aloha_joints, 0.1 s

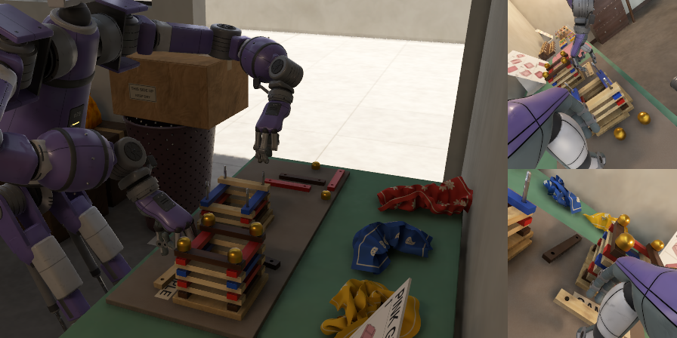R joints 90 62 -99 128 22 -69 89, 432 -199 46, 0 0 -100, 100 -9 0, 44, tips 15 18 124, 23 76 126, 6 76 126, -10 40 66. L joints 100 57 -85 94 114 -63 -62, 482 184 130, 1 0 -100, -1 100 0, 28, tips 15 -25 124, 24 -69 126, 7 -68 125, -10 -40 65. Torso joints 445. Base. Camera 922 -1007 634, -34 85 -39, 93 37 1
[1.742, 0.993, -1.482, 1.637, 1.986, -1.091, -1.089, 0.29, 0.015, -0.025, 0.124, 0.024, -0.069, 0.126, 0.007, -0.068, 0.125, -0.010, -0.040, 0.065, 1.570, 1.087, -1.728, 2.241, 0.388, -1.205, 1.553, 0.45, 0.015, 0.018, 0.124, 0.023, 0.076, 0.126, 0.006, 0.076, 0.126, -0.010, 0.040, 0.066, 0.445, 0.000, 0.000, 0.000]

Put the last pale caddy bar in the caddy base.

[1.702, 1.003, -1.474, 1.460, 2.052, -1.161, -1.293, 0.29, 0.015, -0.026, 0.124, 0.023, -0.069, 0.126, 0.007, -0.068, 0.125, -0.010, -0.040, 0.066, 1.573, 1.087, -1.727, 2.242, 0.392, -1.206, 1.550, 0.46, 0.015, 0.017, 0.124, 0.023, 0.076, 0.126, 0.006, 0.077, 0.126, -0.010, 0.040, 0.066, 0.444, 0.000, 0.000, 0.000]
